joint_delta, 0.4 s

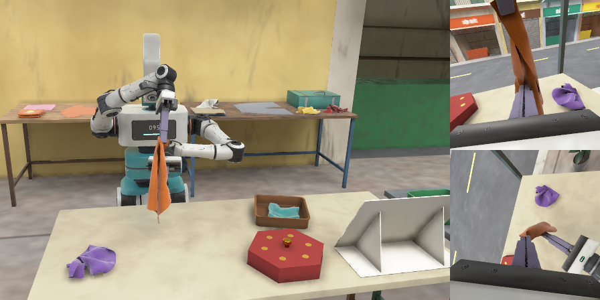R joints 120 -6 -76 45 -105 103 133, 601 2 1194, 53 -10 -84, -84 -11 -52, 2. L joints 79 22 -84 114 7 -83 82, 598 -5 1019, 95 -17 -26, -18 -98 0, 2. Torso joints 286. Base. Camera 2008 -117 1606, -93 23 -30, 23 97 4

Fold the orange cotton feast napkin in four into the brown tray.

R500500500500500500501498 L500500500500500500500503
